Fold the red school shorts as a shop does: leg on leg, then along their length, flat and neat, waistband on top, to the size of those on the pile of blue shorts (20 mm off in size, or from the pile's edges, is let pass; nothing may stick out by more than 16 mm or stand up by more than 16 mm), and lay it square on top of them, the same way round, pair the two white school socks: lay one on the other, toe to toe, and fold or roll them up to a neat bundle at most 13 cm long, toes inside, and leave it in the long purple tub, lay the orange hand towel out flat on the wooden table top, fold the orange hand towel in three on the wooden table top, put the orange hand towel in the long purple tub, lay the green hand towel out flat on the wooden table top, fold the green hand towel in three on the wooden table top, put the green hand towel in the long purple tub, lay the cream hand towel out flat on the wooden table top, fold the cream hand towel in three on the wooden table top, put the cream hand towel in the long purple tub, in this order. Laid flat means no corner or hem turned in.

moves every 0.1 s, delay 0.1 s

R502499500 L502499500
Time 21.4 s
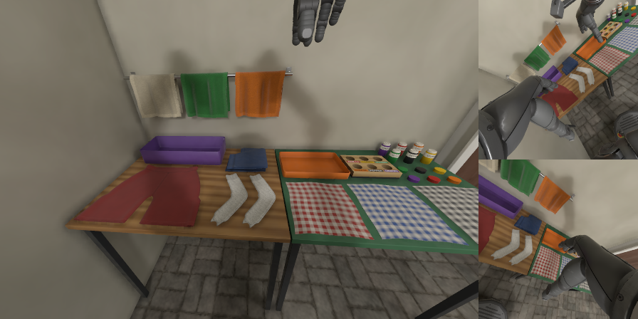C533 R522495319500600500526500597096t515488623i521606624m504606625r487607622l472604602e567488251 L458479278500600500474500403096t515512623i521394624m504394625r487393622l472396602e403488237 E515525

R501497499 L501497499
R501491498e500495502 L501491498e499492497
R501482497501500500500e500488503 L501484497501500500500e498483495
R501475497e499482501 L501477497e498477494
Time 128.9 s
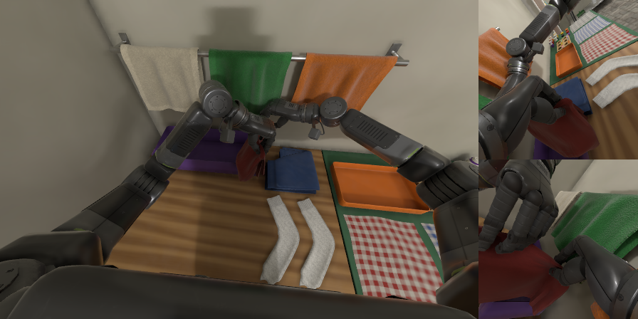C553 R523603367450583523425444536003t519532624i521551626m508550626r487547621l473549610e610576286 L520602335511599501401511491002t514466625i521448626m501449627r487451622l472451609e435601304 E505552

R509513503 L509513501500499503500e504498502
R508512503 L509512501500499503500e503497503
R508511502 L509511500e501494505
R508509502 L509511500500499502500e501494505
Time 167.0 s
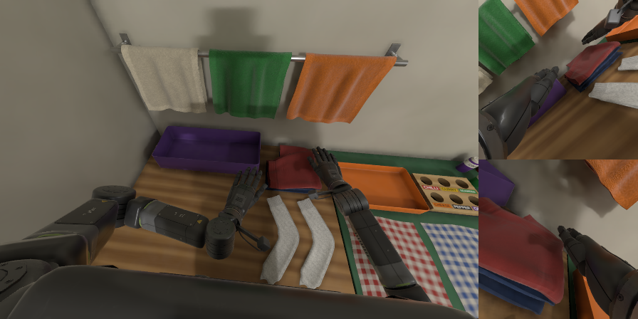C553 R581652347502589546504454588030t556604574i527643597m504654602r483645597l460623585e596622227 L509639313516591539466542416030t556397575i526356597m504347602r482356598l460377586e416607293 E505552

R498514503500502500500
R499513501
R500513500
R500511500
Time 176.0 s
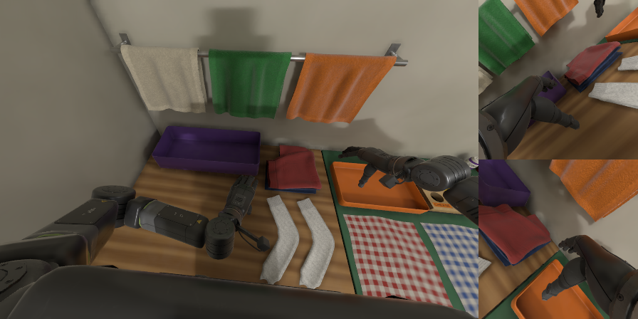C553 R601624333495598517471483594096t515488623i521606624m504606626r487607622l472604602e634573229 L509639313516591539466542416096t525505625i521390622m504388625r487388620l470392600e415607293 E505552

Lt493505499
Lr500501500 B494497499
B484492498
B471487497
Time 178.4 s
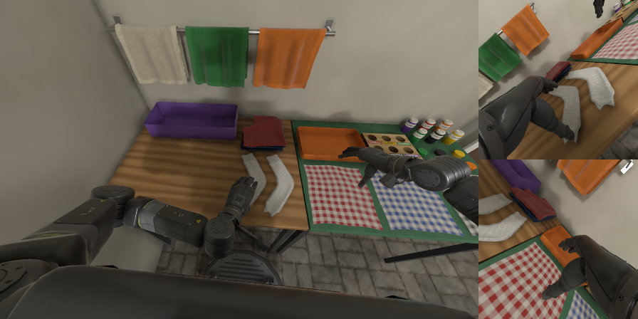C553 R601624333495599516471483594096t515488623i521606624m504606626r487607622l472605602e634573229 L508639313516591539465542416096t515512623i521394624m504394625r487393621l472395602e415606293 E505552

hold
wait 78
R487503506499500500500t500510502i500491502m500495500r500495500l500497502 L505500501498501501500t500491501i500509501m500505500r500506500l500504502
R475506513498500499500t500516502i500485502m500489500r500489500l500492504 L511500502495503502500t500485501i500515501m500511500r500511500l500508504
R465508518497500499500t500516501i500485501m500489500r500489500l500492504 L516500503493504503500t500485501i500515501m500512500r500512500l500508504
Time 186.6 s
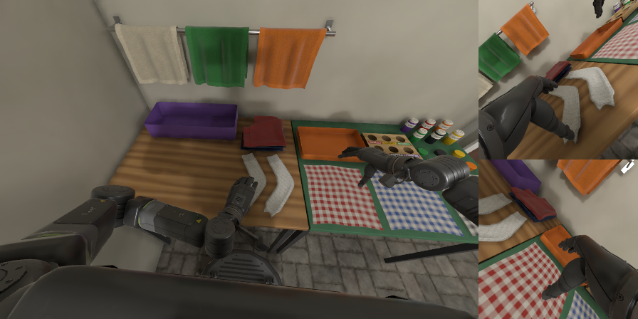C552 R600625333495599516471483594096t515490623i521604625m504605626r487606622l472604602e634575230 L509639313516591538465541416096t515510624i521396625m504395625r487395621l472396603e415607294 E505552

R462509520497500499500t500511500i500490500m500489500r500489500l500493503 L517500504493504503500t500488500i500512500m500512500r500512500
R458511522497500499500t500509500i500491500m500489500r500488500l501494503 L519500504492504503500t500488500i500513500m500512500r500513500l501505503
R456511523497500499500t500505500i500490500m500488500r500488500l501491503 L520501503492505503500t500495500i500505500m500512500r500512500l501509503e520494513
R455511523497500499500t500505500i500497500m500489500r500490500l500489502 L521502503492505504500t500495500i500505500m500510500r500505500
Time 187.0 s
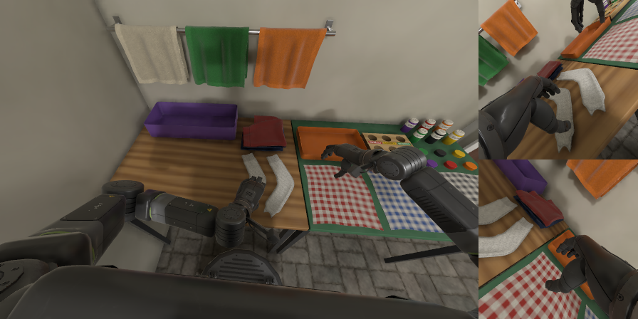C553 R584629341497599512470488595067t515507625i521587626m504590626r487590622l472595607e625592242 L516640314513595528458531414064t515492624i521415625m504410625r487411621l472405607e422606297 E505552

R455512523497500499500i500497500m500495500r500495500l500492501 L521502504492505504500t500496500m500505500r500505500l500508501
R454513523497500499500t500503500i500498500m500496500r500497500l500495500 L521503503492505504500t500497500m499500500r500503500l499503499
R456514522497500499500t500503500 L520504503492505505500t501486498i500508499m500502499l499502499
R458514521497500499500t500503499i500498499m500497499 L520505503492505505500t500499500i500501500m500501500l499497498
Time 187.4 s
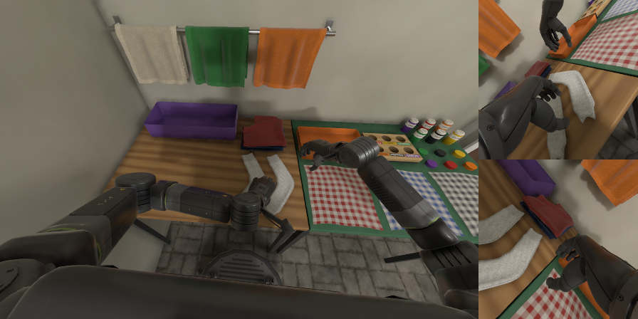C553 R566635351498600507470493595054t515512625i521581626m504581626r487581622l472583609e612603258 L525641314509598516451518415052t515487624i521420625m504419625r487419621l473418611e431604302 E505552

R461514519497500499500t500513498i500493499m500496499 L519504503493504504500t500489499i500506500m500505500l500500499
R465514517497500499500t499500500i500500499m499500500 L516506502494504503500t499506501i500497501m500501501e518495506
R469514514498500499500i500501500 L514506501495503503500
R476513511t500494501 L510506501496502502500i500496500
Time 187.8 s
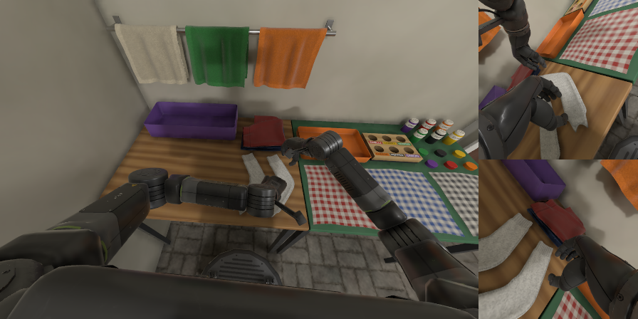C553 R550641359499600502470498595041t515520624i521576625m504577625r487580622l473582609e599608270 L533644315503600505445506417040t515479624i521425625m504422625r487420621l473418609e439602304 E505552

R482513508499500500500m500501500 L508506500497502501500m500499500
R489513504 L504508500
R493512502 L502508499500501501500
R497511500 L500508499
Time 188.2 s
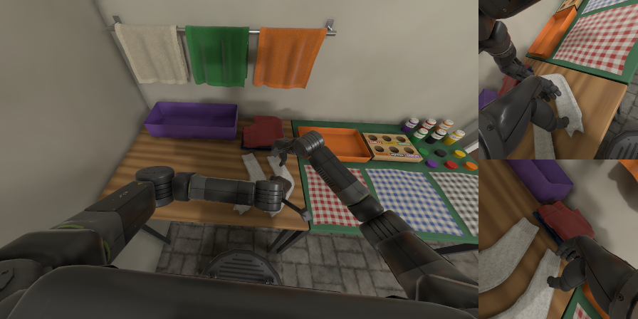C553 R543647363500600499470500595050t515514625i521579625m504579625r487580622l473582609e592610274 L537647315501600500442501418049t515485625i521421625m504421626r487420621l473418609e443602305 E505552

R498510499 L500508499500500500500
R499509499 L499509500
R499509499 L499509500
R500507500 L499508499
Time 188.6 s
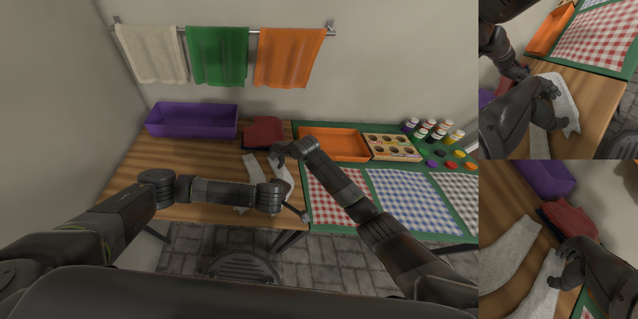C553 R542652363500600500470500595050t515514625i521579625m504579625r487580622l473582609e590611273 L537652316500600500442500419050t515486625i521421625m504421626r487420621l473418609e443603303 E505552

R500506500 L499507499
R499505499 L499506499
R499504499 L499505499
L499503499
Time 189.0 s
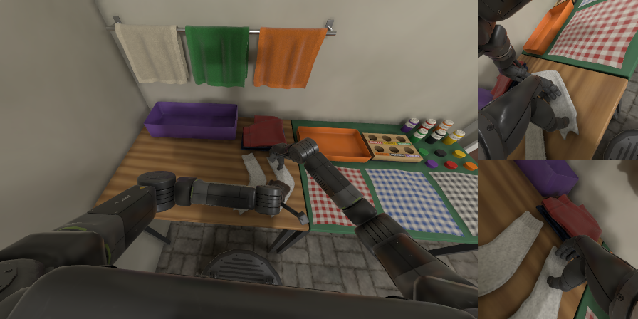C553 R542655363500600500470500595050t515514625i521579625m504579625r487580622l473582609e590612273 L537655316500600500442500419050t515486625i521421625m504421626r487420621l473418609e443604302 E505552

hold
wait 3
R500499498
L499499498
hold
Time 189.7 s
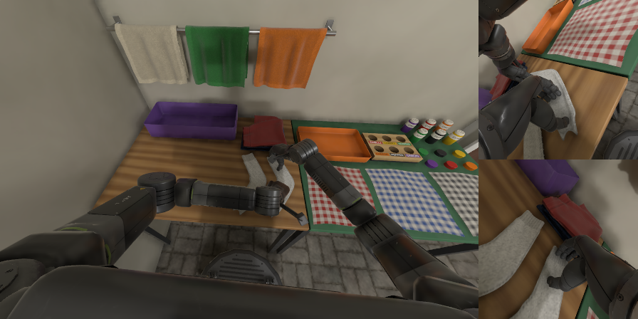C553 R542656363500600500470500595050t515514625i521579625m504579625r487580622l473582609e590612273 L537656315500600500442500419050t515486625i521421625m504421625r487420621l473418609e443605302 E505552

hold
hold
R500500498t500505500i500495500m500495500r500495500l500495500 L500501501t500495500i500505500m500505500r500505500l500505500
R500501497 L501502501
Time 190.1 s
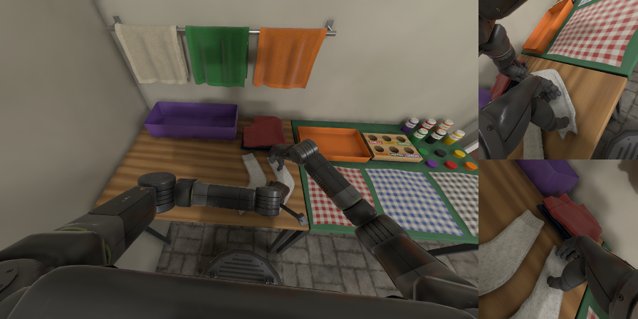C553 R542656363500600500470500595048t515515625i521578625m504578625r487579622l473581609e590612272 L537656315500600500442500419048t515485625i521421625m504421625r487421621l473419609e444605302 E505552

R500501496t500505500i500495500m500495500r500495500l500495500 L501501502t500494500i500505500m500505500r500505500l500505500
R500501496t500505500i500496500m500495500r500495500l500495500 Lt500495500i500505500m500505500r500505500l500505500
R501501497t500505500i500496500m500495500r500495500l500495500 L501501502t501495500i500505500m500505500r500505500l500505500
R501501497t500505500i500496500m500495500r500494500l500495500 L501501502t500495500i500506500m500505500r500505500l500505500
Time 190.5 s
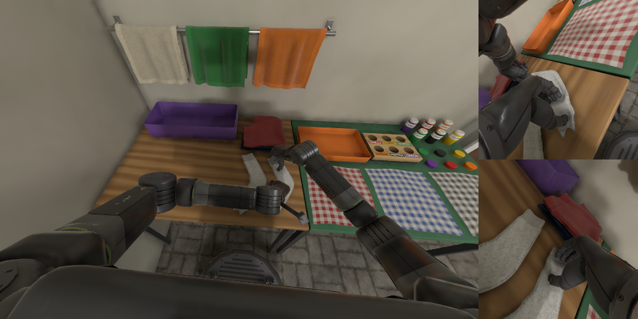C553 R543656362499600500470500595038t515520625i521573625m504572625r487573622l473575609e591612272 L538656316500600500442500419038t515480625i521427626m504427625r487427621l473426609e444605302 E505552

R500501497t500505500i500496500m500495500r500494500l500495500 L501501502t500495500i500506500m500505500r500505500l500505500e502497502
R500501497t500505499i500496500m500495500r500494500l500495500 L501501502t500494500i500506500m500505500r500505500l500505500e502497502
R500501497t500505499i500496500m500495500r500494500l500495500 L501501502t500494500i500506500m500505500r500505500l500505500e502498502
R500501496t500505500i500496500m500495500r500494500l500495500 L501501502t500493500i500506500m500505500r500505500l500505500
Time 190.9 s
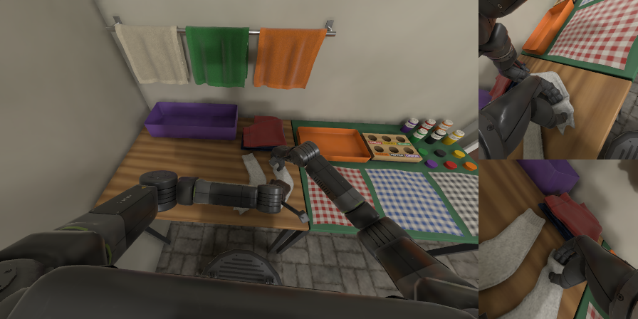C553 R543656361500600500470500595026t515525624i521567625m504565625r487565622l472568609e591613271 L539656318500600500442500419025t515474625i521434626m504434625r487434622l473433609e445604303 E505552

R500501496i500496500m500495500r500494500l500495500 Lt500494500i500506500m500505500r500505500l500505500
R500500496t500504500i500496500m500495500r500494500l500495500 L501502501t500494500i500507500m500505500r500505500l500505500
R500501497t500505500i500496500m500495500r500494500l500495500 L501502502t501493499i500507499m500505500r500505500l500505500
R500501497t500505500i500496500m500495500r500494500l500495500 L501502502t501493499i500507499m500505500r500505500l500505500
